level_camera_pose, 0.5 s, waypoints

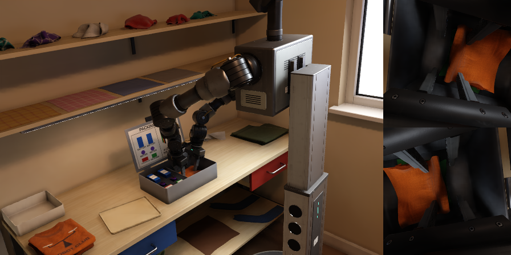R -65 931 1787, -26 96 -6, -68 -13 72, 44. L -127 930 1728, 5 97 23, 68 14 -72, 44. Base. Camera 1746, -3 36 93, 100 7 0
R484733697474596494432487572044 L468733682505597523568514428044 B500500500

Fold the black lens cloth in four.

R482731699474596494432486572044 L466731685505597523568514428044
